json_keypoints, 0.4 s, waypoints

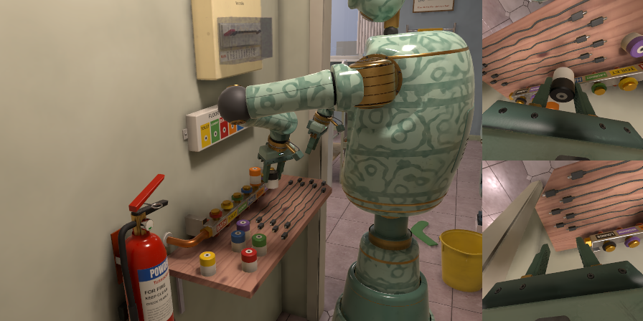R 356 -310 152, 34 0 -94, 1 100 0, 52. L 380 33 146, 26 -17 -95, 54 84 0, 40. Base. Camera -127 1197 615, 45 -84 -31, -89 -46 -4
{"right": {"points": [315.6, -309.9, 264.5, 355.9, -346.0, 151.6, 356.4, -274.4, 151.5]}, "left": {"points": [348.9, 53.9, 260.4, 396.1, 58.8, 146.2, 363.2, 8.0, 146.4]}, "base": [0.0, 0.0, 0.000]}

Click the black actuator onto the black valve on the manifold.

{"right": {"points": [315.4, -310.0, 264.6, 355.8, -345.9, 151.6, 356.3, -274.3, 151.7]}, "left": {"points": [381.7, -96.6, 264.5, 426.0, -96.6, 150.1, 397.8, -138.5, 150.4]}}
